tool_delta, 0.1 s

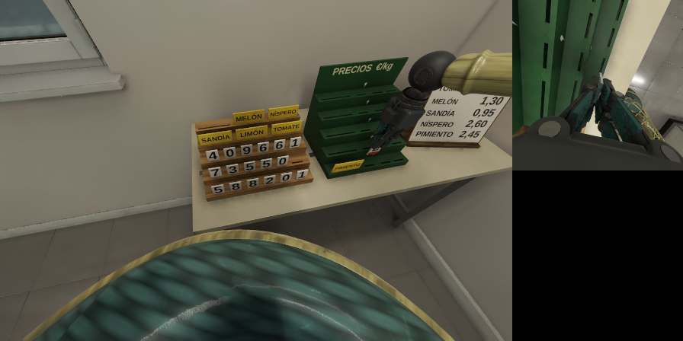R 415 449 458, -1 100 0, 21 0 -98, 4. Base. Head 18 53. Camera 601, 0 80 60, 100 0 0

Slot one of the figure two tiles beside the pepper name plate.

R521504530500501500496 E500500
